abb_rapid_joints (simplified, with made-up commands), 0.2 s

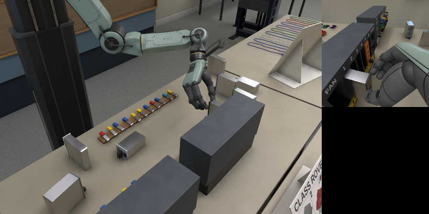R joints -46 25 73 -49 -98 138, 621 284 160, 59 5 -80, 6 -100 -2, 38, tips 20 28 149, 30 85 150, 8 85 150, -14 48 79. Torso joints 767. Base. Camera 1099 -402 754, -59 54 -60, 68 73 0
MoveAbsJ [-45.9,24.9,72.5,-49.5,-97.5,138.5], v10, fine, tool0;
g_MoveTo 38.0;
Set_thumb [19.6,27.7,148.5];
Set_index [30.2,84.5,149.9];
Set_middle [8.0,85.0,149.7];
Set_ring [-13.7,48.1,79.1];
Set_torso [767.1];
Set_base [0.0,0.0,0.0];

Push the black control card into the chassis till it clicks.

MoveAbsJ [-48.2,24.2,70.2,-50.8,-96.6,142.6], v150, fine, tool0;
g_MoveTo 38.2;
Set_thumb [19.6,27.3,148.9];
Set_index [30.2,85.2,149.8];
Set_middle [8.0,84.9,149.4];
Set_ring [-13.7,48.7,78.9];
Set_base [0.1,0.0,0.0];
